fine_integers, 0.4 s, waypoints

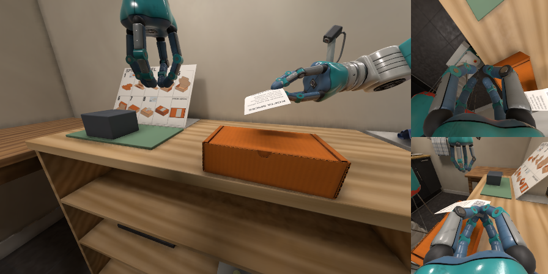R 513 -126 160, -5 98 -17, 71 -9 -70, 1, tips 0 -7 123, 7 0 123, 0 7 123, -7 0 123. L 436 121 175, 1 0 -100, 100 -4 1, 21, tips 0 17 123, 17 0 123, 0 -17 123, -17 0 123. Base. Camera 171 8 162, 94 8 -33, 9 -100 0
51287,-12646,15996,-16235,-7169,-5354,61,0,-717,12282,682,0,12279,0,684,12280,-686,0,12320,43621,12118,17534,22568,21758,171,2114,0,1746,12337,1683,0,12299,0,-1708,12275,-1735,0,12319,0,0,0

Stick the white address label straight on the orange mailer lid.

49522,-12962,15153,-14839,-7836,-6657,0,0,-17,11882,-317,100,11779,0,-415,11680,214,100,11820,41994,3971,16282,18496,25207,136,3887,0,2646,12337,2683,0,12299,0,-2608,12275,-2635,0,12319,245,73,14
